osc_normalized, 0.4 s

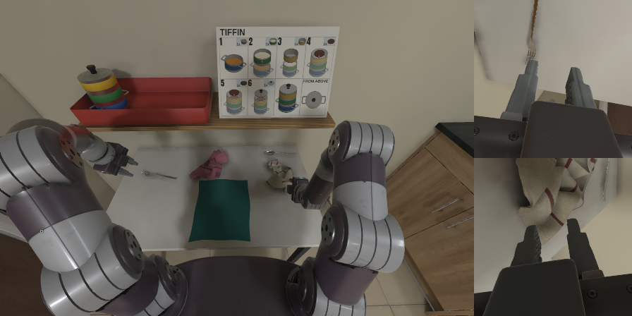R 459 -250 94, 71 -3 -71, 71 -4 71, 32. L 433 398 245, 33 -8 -94, -92 19 -33, 34. Base. Head 0 48. Camera 21 1 763, 67 0 -74, 0 -100 0

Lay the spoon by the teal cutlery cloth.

[0.000, 0.000, 0.000, 0.000, 0.000, 0.000, 0.31, 0.000, -0.001, -0.048, 0.000, 0.000, 0.000, 0.27, 0.000, 0.000, 0.000, 0.000, 0.000]
